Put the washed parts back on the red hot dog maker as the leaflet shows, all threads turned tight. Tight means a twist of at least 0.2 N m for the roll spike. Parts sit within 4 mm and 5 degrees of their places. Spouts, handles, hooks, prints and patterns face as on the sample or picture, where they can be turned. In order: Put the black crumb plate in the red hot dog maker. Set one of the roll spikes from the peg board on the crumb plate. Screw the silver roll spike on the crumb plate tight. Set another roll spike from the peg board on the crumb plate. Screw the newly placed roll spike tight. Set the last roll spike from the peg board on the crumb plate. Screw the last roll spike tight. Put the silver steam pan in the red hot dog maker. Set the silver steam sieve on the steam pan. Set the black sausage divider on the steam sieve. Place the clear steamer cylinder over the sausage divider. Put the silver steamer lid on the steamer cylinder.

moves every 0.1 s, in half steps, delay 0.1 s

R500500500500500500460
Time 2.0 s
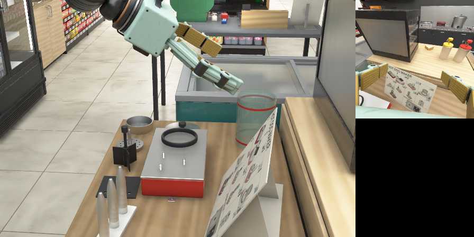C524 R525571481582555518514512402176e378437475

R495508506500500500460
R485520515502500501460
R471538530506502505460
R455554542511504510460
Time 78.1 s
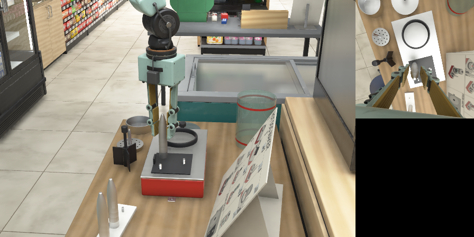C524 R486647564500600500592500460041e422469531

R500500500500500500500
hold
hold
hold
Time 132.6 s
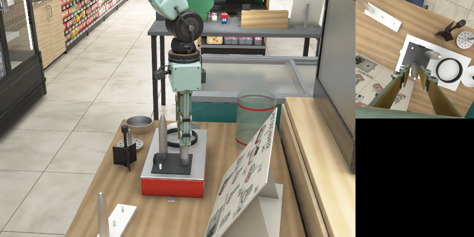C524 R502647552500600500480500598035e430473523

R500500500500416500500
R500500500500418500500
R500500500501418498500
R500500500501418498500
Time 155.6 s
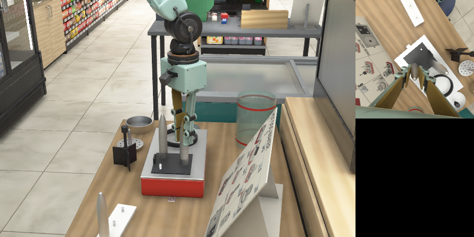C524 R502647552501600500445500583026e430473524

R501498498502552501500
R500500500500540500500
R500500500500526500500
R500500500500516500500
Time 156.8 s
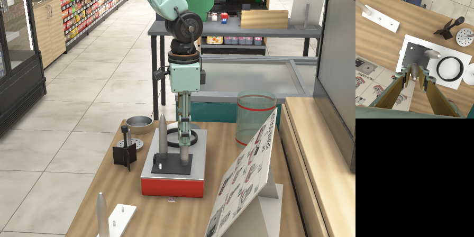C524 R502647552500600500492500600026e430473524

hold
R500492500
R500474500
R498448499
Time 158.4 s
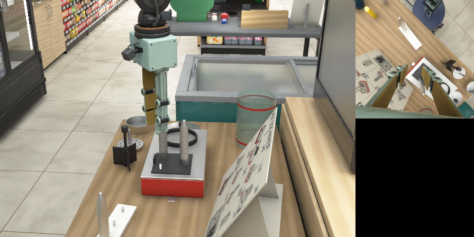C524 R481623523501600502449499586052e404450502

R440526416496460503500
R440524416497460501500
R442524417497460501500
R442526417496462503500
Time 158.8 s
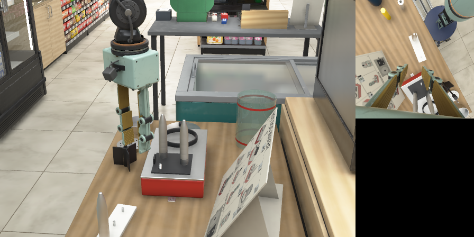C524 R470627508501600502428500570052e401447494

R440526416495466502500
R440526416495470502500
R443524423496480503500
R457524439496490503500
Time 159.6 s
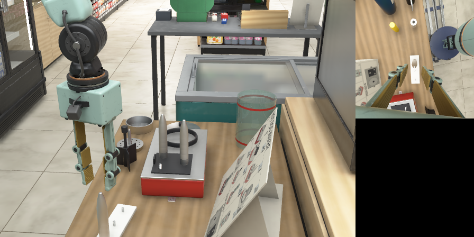C524 R450638480501600502409500542052e401446480

hold
hold
R502518501
R502538501
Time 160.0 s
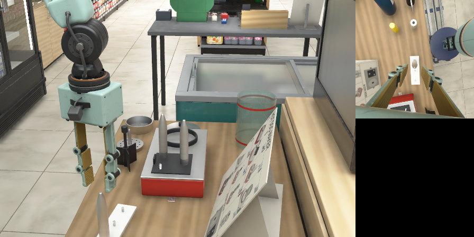C524 R450639479500600500409500542052e401447480

R504566502
R502580501498498499500
R502578501
R500562500
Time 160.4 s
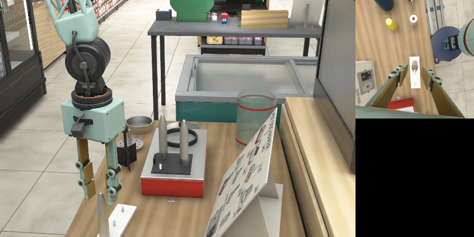C524 R450652479499600500409500541052e415455480

R498542499
R501530498
R498514499
hold
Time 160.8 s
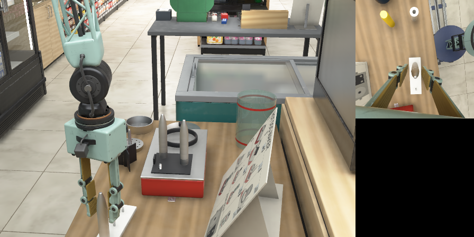C524 R450662479500600499409500541052e425462480

hold
R502498501500500500460
R502500501500500500460
R500500500500500500460
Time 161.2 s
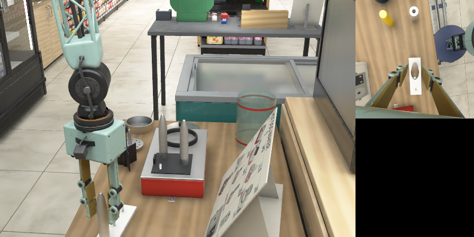C524 R450662479500600499409500541052e426462480

R500500500500500500460
R500500500500500500463
hold
hold
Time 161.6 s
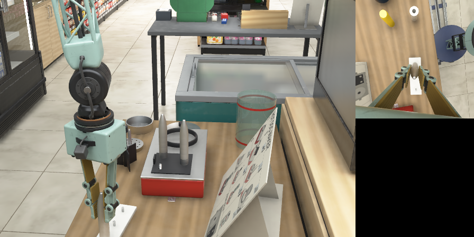C524 R450662479500600499409500541026e426462480

hold
R500482500
R501464503
R506446514500494500500
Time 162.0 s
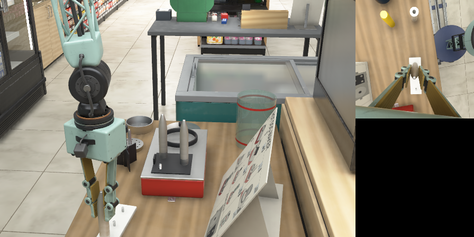C524 R450660479500600499409500541026e424462480

R515442528500488500500
R522454543500478500500
R528474553502468501500
R528488553502462501500
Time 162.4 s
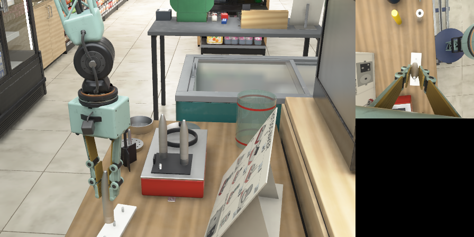C524 R453650485500600499406501533026e414454485

R525490547503462499500
R522490543504462497500
R522490543503462499500
R521488545502460501500
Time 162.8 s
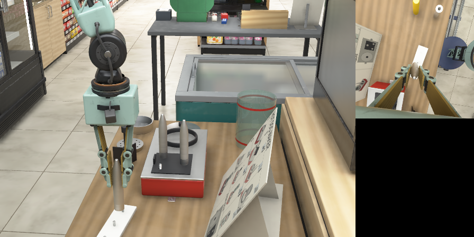C524 R458648495500600499400500505026e414454491

R522490543503462499500
R522490543503462499500
R521490542503462499500
R522490543501462498500
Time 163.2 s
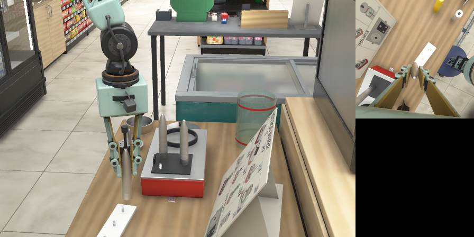C524 R464646506500600499404499473026e413455497

R522490543501462498500
R522488543503462499500
R522488543503462499500
R522490543503462499500
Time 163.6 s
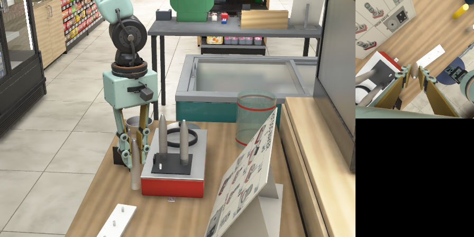C524 R468643515500600499416500447026e413455502

R521490545500462500500
R524490544501462498500
R522488543503460499500
R522488543503462499500
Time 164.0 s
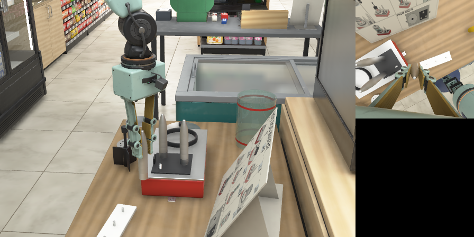C524 R473642523500600499432499427026e414456507

R522488543503462499500
R525488547501462498500
R526488550500464500500
R528490558502470501500
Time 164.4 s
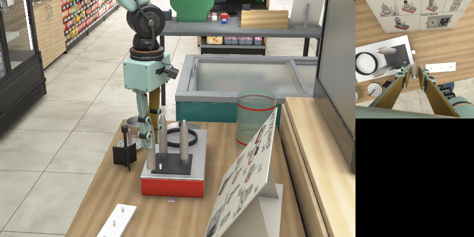C524 R478639534500600499459499409026e414457512

R530494559503478499500
R522504541
R509514518
R503514504504500497500
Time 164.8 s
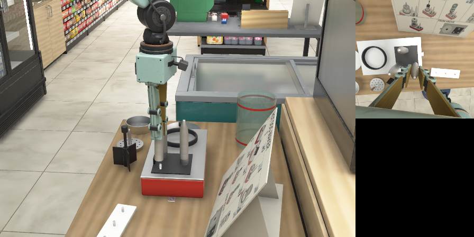C524 R483639544500600499471499404026e416461518

hold
R500498500500500500500
hold
R500500500
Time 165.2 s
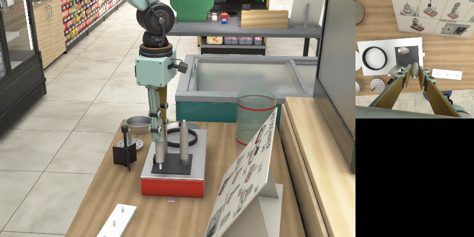C524 R483640544501600500471501404026e417461518

R500500500
R500508500
R500516500
R500522500
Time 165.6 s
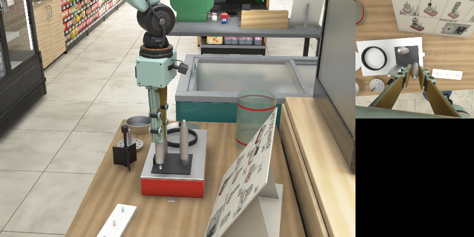C524 R483641545500600500471500404026e418462519

R499520502
R499520502
R500518500
hold
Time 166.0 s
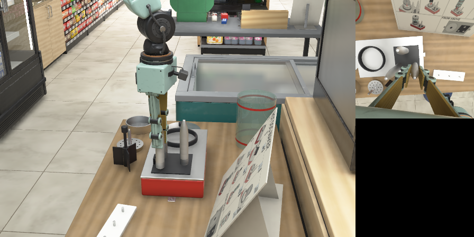C524 R484646545500600500471500404026e420464520

hold
R500500500
hold
hold
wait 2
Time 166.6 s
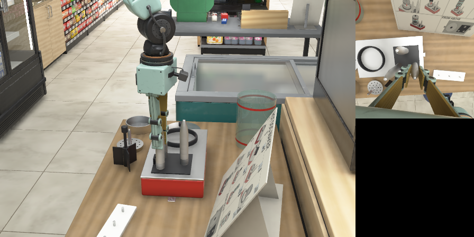C524 R484646545500600500471500404026e421465520

hold
hold
hold
R500500500500500500512
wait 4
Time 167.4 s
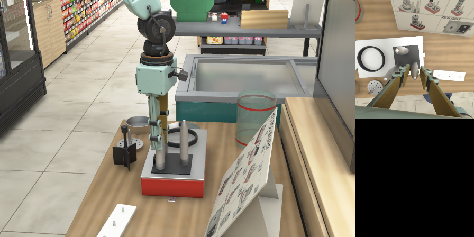C524 R484646545500600500471500404038e421465520

hold
R502500501500500500462
hold
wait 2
R500500500
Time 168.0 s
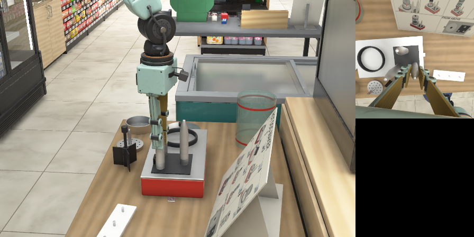C524 R484646545500600500471500404026e421465520

hold
hold
R500502500
hold
R500504500
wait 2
R500504500500534500500
R500504500500568500500
R500504500500580500500
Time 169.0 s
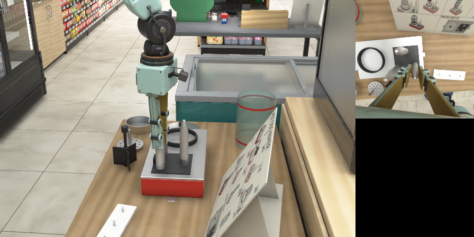C524 R484646545500600500463500407026e421465520

R500504500500582500500
R500504500500582500500
R500504500500582500500
R500504500500582500500
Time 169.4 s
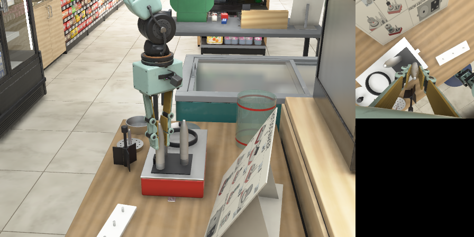C524 R484646545500600500417500445026e421465520

R500504500500582500500
R500504500500582500500
R500504500500582500500
R500504500500582500500
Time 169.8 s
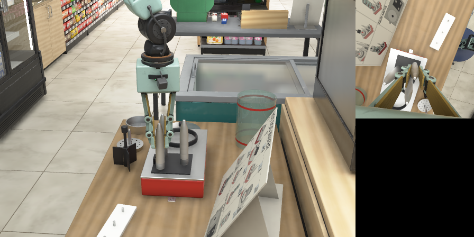C524 R484646545500600500400500502026e421465520

R500504500500582500500
R500504500500582500500
R500504500500584500500
R500504500500582500500
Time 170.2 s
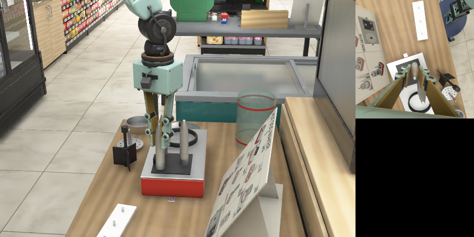C524 R484646545500600500419500558026e421465520

R500504500500582500500
R500504500500582500500
R500504500500584500500
R500504500500582500500
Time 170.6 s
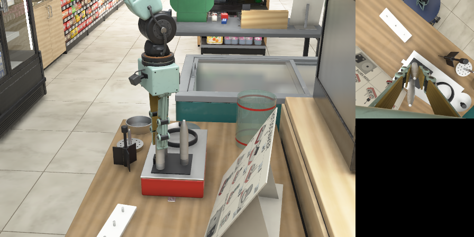C524 R484646545500600500459500591026e421465520

R500504500500582500500
R500502500500582500500
R500502500500582500500
R500502500500582500500
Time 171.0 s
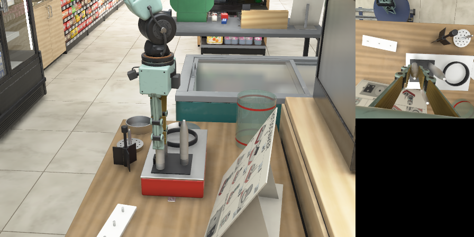C524 R484646545500600500518500598026e421465520

R500502500500582500500
R500502500500582500500
R500502500500582500500
R500502500500582500500
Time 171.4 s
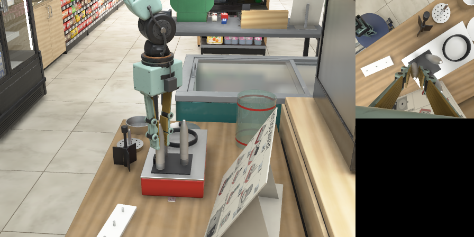C524 R484646545500600500571500570026e421465520

R500502500500582500500
R500502500500580500500
R500502500500580500500
R500502500500582500500
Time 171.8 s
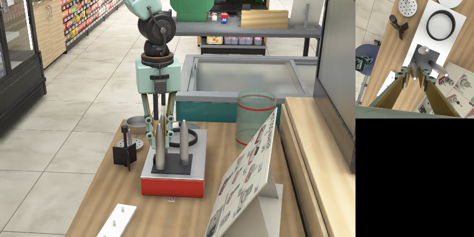C524 R484646545500600500599500517026e421465520

R500502500500582500500
R500502500500580500500
R500502500500580500500
R500502500500578500500
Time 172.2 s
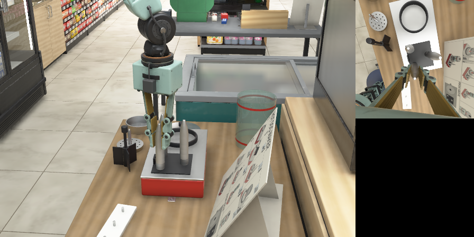C524 R484646545500600500587500451026e421465520

R500502500500552500500
hold
hold
hold
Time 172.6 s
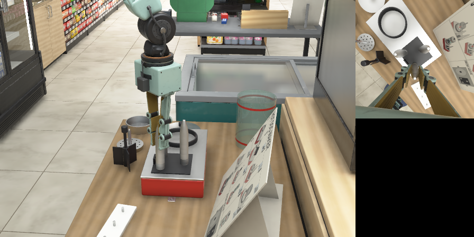C524 R484646545500600500563500422026e421465520

R500502500500500500510
R500502500500500500509
hold
hold
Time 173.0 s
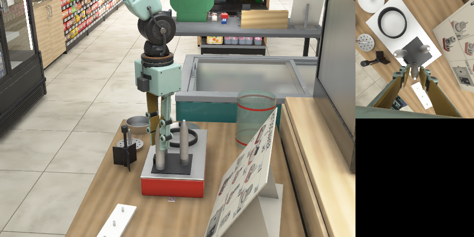C524 R484647545500600500562500422035e421465520

R500500500500484500500
R500500500500452500500
R500500500500426500500
R500500500500418500500
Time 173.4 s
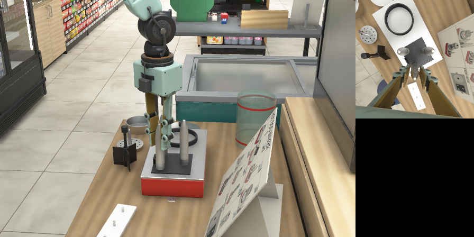C524 R484647545500600500574500433035e421465520

R500500500500418500500
R500500500500418500500
R500500500500418500500
R500500500500418500500
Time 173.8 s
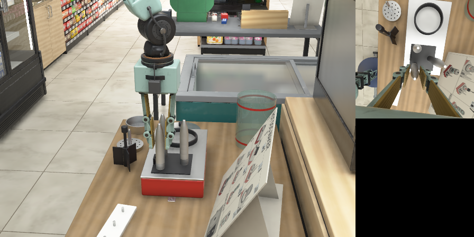C524 R484647545500600500600500495035e421465520

R500500500500418500500
R500500500500420500500
R500500500500418500500
R500500500500418500500
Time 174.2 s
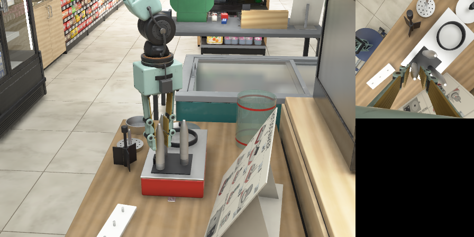C524 R484647545500600500589500546035e421465520

R500500500500418500500
R500500500500418500500
R500500500500420500500
R500500500500420500500
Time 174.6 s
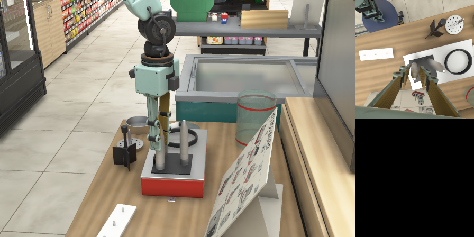C524 R484647545500600500546500589035e421465520

R500500500500418500500
R500500500500418500500
R500500500500418500500
R500500500500418500500
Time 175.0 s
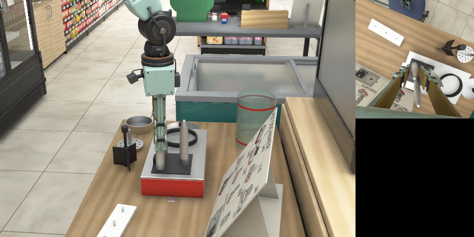C524 R484647545500600500479500598035e421465520

R500500500500418500500
R500500500500418500500
R500500500500418500500
R500500500500420500500
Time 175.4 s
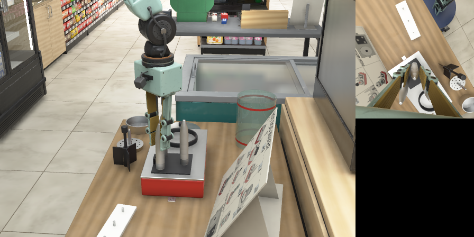C524 R484647545500600500427499568035e422465520

R500500500500420500500
R500500500501418498500
R502500501501418498500
R501500498500418500500
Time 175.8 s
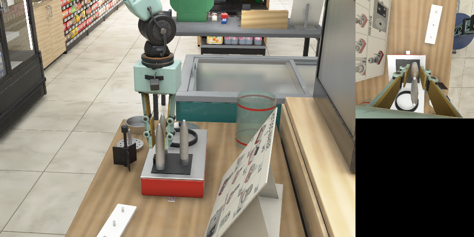C524 R484647545500600501401500514035e421465520

R500500500500418500500
R500500500500418500500
R500500500500418500500
R500500500500418500500
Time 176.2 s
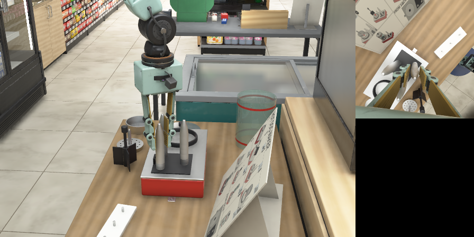C524 R484647545500600500408500461035e422465520

R500500500500420500500
R500500500501420498500
R500500500500418500500
R500498500500430500500
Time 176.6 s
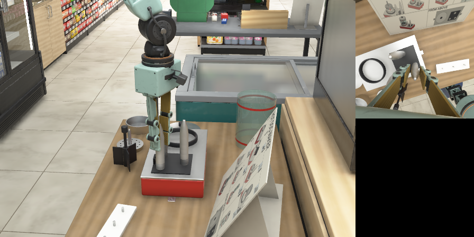C524 R484647545500600500446500416035e422465520

R500500500500462500500
hold
hold
R500500500500502500465
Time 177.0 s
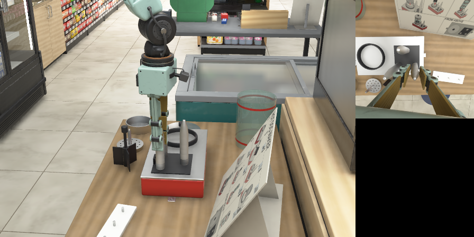C524 R484647545500600500476500403035e422465520

hold
hold
hold
R500500500500512500500
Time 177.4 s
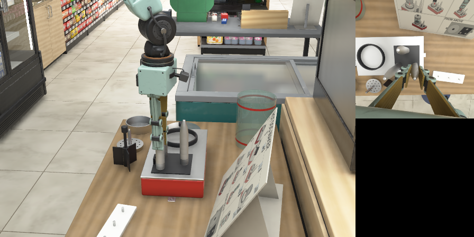C524 R484647545500600500476500403026e422465520

R500500500500544500500
R500500500500570500500
R500500500500580500500
R500500500500582500500
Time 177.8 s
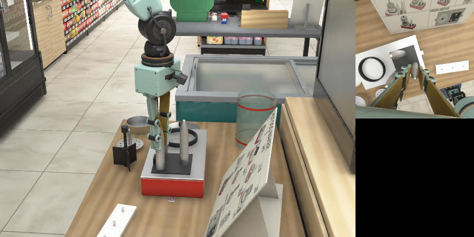C524 R484647545500600500443500418026e421465520

R500500500500582500500
R500500500500582500500
R500500500500582500500
R500500500500582500500
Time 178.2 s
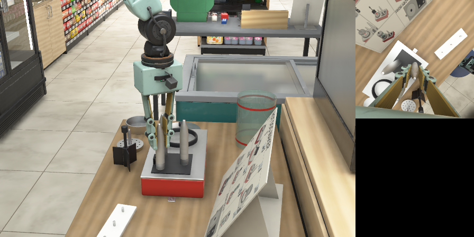C524 R484647545500600500406500466026e421465520

R500500500500582500500
R500500500500582500500
R500500500500582500500
R500500500500582500500
